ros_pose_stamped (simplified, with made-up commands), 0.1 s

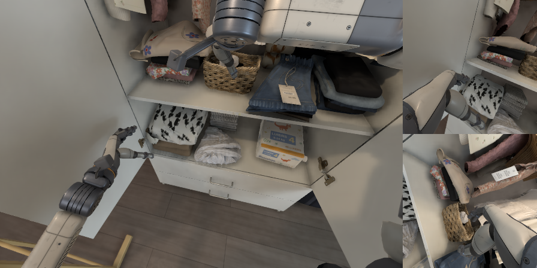R 523 -105 1042, 39 -39 -83, 91 27 30, 70, tips 15 4 124, 24 89 126, 7 89 125, -10 40 66, -22 39 60. L 454 165 818, 58 -61 -53, -80 -53 -27, 96, tips 15 12 123, 21 -106 124, 4 -106 125, -13 -107 122, -28 -104 102. Camera 117 -6 1231, 65 -5 -76, -8 -100 0
right_pose: {position: {x: 0.5234, y: -0.1052, z: 1.0418}, orientation: {x: 0.602, y: 0.745, z: -0.029, w: 0.286}}
right_gripper: {position: 0.0698}
right_thumb: {thumb_x: 0.0152, thumb_y: 0.0041, thumb_z: 0.1245}
right_index: {index_x: 0.0239, index_y: 0.0889, index_z: 0.1255}
right_middle: {middle_x: 0.0066, middle_y: 0.0887, middle_z: 0.1254}
right_ring: {ring_x: -0.0095, ring_y: 0.0402, ring_z: 0.0661}
right_little: {little_x: -0.0216, little_y: 0.0390, little_z: 0.0597}
left_pose: {position: {x: 0.4539, y: 0.1655, z: 0.8179}, orientation: {x: 0.739, y: -0.468, z: 0.470, w: 0.118}}
left_gripper: {position: 0.0960}
left_thumb: {thumb_x: 0.0150, thumb_y: 0.0120, thumb_z: 0.1231}
left_index: {index_x: 0.0211, index_y: -0.1056, index_z: 0.1242}
left_middle: {middle_x: 0.0040, middle_y: -0.1062, middle_z: 0.1253}
left_ring: {ring_x: -0.0126, ring_y: -0.1069, ring_z: 0.1215}
left_little: {little_x: -0.0282, little_y: -0.1044, little_z: 0.1022}

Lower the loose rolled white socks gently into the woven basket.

right_pose: {position: {x: 0.5204, y: -0.1049, z: 1.0417}, orientation: {x: 0.603, y: 0.745, z: -0.029, w: 0.284}}
right_gripper: {position: 0.0701}
right_thumb: {thumb_x: 0.0154, thumb_y: 0.0035, thumb_z: 0.1243}
right_index: {index_x: 0.0239, index_y: 0.0895, index_z: 0.1255}
right_middle: {middle_x: 0.0066, middle_y: 0.0889, middle_z: 0.1254}
right_ring: {ring_x: -0.0095, ring_y: 0.0402, ring_z: 0.0662}
right_little: {little_x: -0.0214, little_y: 0.0390, little_z: 0.0598}
